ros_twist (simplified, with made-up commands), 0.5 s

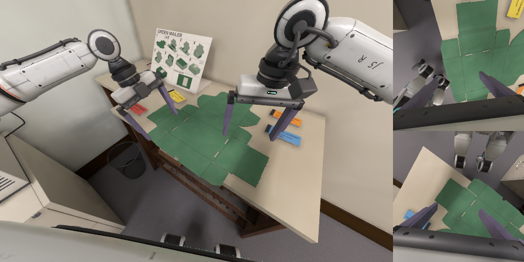R 428 -104 151, 0 0 -100, 0 100 0, 128. L 469 189 110, -1 -36 -93, 86 -48 17, 128. Base. Camera 148 12 447, 66 10 -74, 15 -99 0

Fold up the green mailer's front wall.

right_twist: {linear: {x: 0.052, y: 0.036, z: -0.032}, angular: {x: 0.18, y: 0.10, z: -0.67}}
right_gripper: {position: 0.128}
left_twist: {linear: {x: 0.000, y: 0.000, z: -0.016}, angular: {x: 0.00, y: 0.00, z: 0.00}}
left_gripper: {position: 0.122}
cmd_vel: {linear: {x: 0.000, y: 0.000}, angular: {z: 0.000}}
